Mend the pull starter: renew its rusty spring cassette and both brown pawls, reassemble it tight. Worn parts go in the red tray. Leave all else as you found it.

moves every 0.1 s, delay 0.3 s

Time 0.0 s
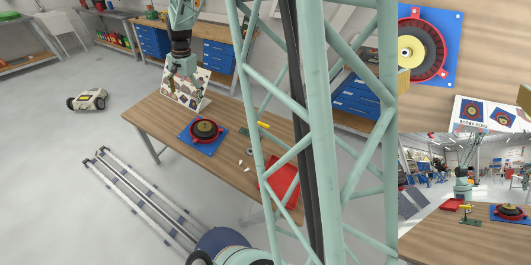C551 R478621414500600500416500554176e513478317

hold
B500497503
B500488511
B500476522
B500464532
B499454541
B497446549
B495440555
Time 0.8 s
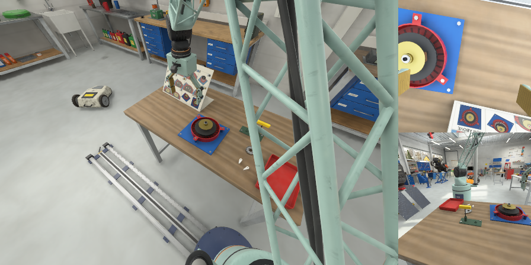C551 R478621414500600500416500554176e513478319

B492436559
B489435560
B487437559
B485441555
B484448549
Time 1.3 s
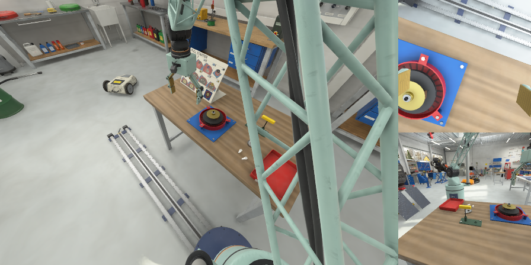C551 R478621414501600500416501554176e513478321

B485457542
B487467534
B490477524
B495488512
hold
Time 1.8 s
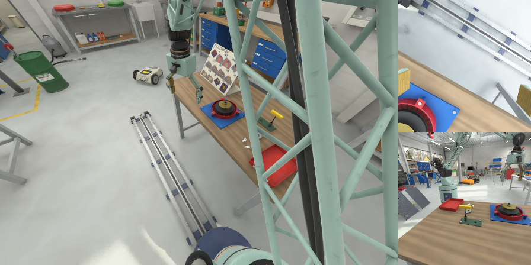C551 R478620414501600501416500554176e513477317

hold
hold
hold
hold
R502500500500501500460
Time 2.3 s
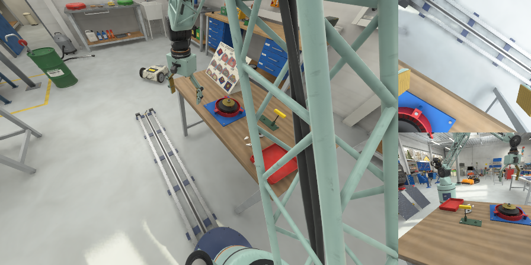C551 R478621414500600500416500554176e513477317

R511500499500504500460
R523500498500509500460
R538500497500515500500
R548500496500519500460
R554500496500520500460
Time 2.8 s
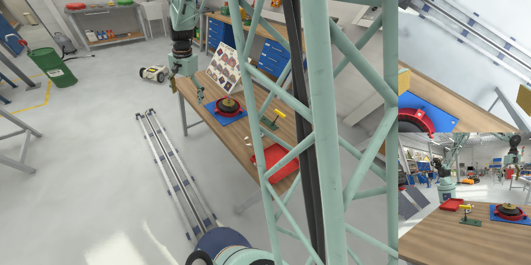C551 R481621413500600500418500557171e514477317

R555499496500521500460
R555500496499521500460
R555500496499521499460
R554500496499521499500
R554501495499521498500
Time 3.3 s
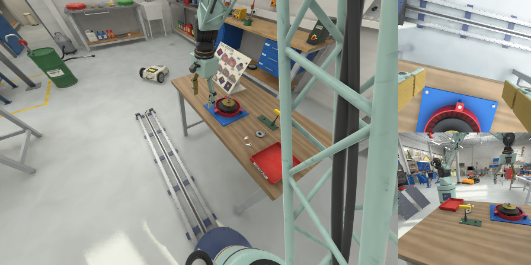C551 R507621412499600501443499582136e528472315

R554501496500521498460
R554500496500521498460
R554500496499520498460
R555500497499520499464
R554501497500521499500
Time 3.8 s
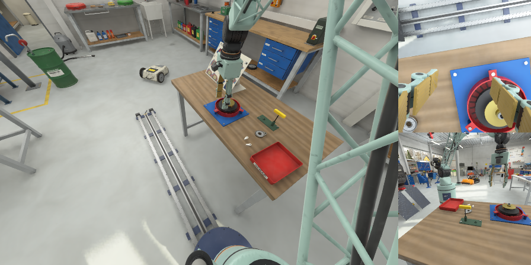C551 R535621410499600500479499598088e542469314

R555500496500521498500
R554500495500521498500
R554501496500521498500
R554501496500521499500
R554501496499521499500
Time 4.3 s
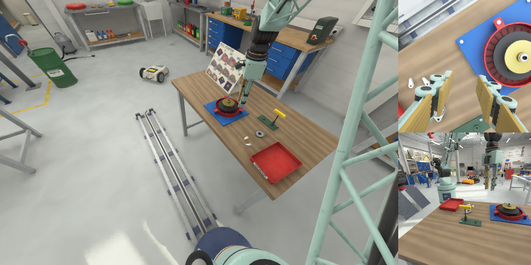C551 R563621409499600500517500599045e557468313

R554502496499521498500
R554502496500521498500
R554502496500521498500
R555502496500521498500
R554502496500521499500
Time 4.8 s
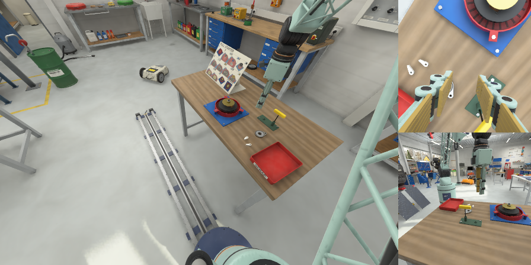C551 R592622407499600500553501585045e572469312

R552503496500520499500
R543504497500516498500
R530504499500512498500
R515503499
R505502499500502498500
